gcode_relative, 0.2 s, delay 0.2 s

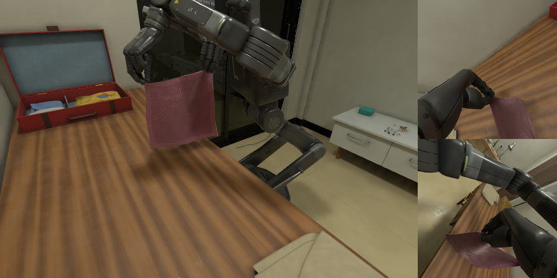R 322 201 285, 23 11 -97, -22 97 6, 0, tips 14 38 126, 22 53 126, 4 51 128, -13 47 121, -27 49 109. L 553 259 285, -5 1 -100, -94 -34 5, 0, tips 11 -37 126, 24 -48 125, 7 -54 127, -10 -43 56, -22 -42 51. Base. Camera 576 960 471, -27 -82 -51, -95 31 0

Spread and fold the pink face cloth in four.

T1 G91 G1 X3.8 Y-13.7 Z-23.6 A2.3 B0.5 C0.0 S0.0
T2 G91 G1 X3.2 Y-14.1 Z-23.6 A1.9 B0.8 C0.0 S0.0
